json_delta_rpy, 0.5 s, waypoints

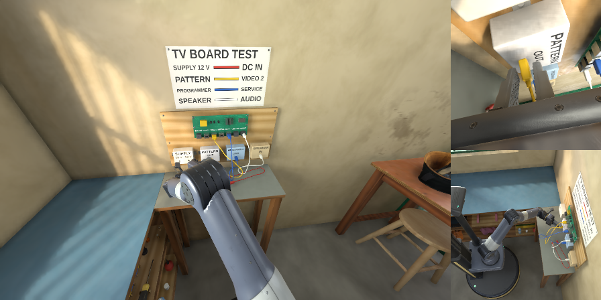R 670 139 890, 71 -70 1, -1 1 100, 22. Base. Head -8 32. Camera 30 142 1358, 84 -12 -53, -14 -99 0

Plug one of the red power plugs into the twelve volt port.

{"arm": {"position": {"x": -11.1, "y": 10.5, "z": 0.0}, "rotation": {"roll": 0.0, "pitch": 0.0, "yaw": -0.2}, "grip": 0.22}}
